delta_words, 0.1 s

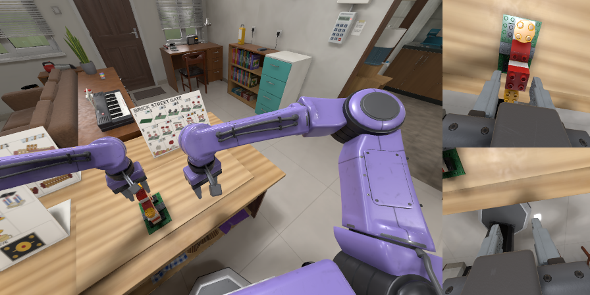R -50 431 246, 0 100 0, 80 0 59, 45. L -294 487 264, 0 100 0, 81 0 59, 45. Base. Camera 672, 0 70 71, 100 0 0

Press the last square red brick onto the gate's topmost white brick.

R right 0 L right 4 up 51 near 29 tipaway 0 B500500500
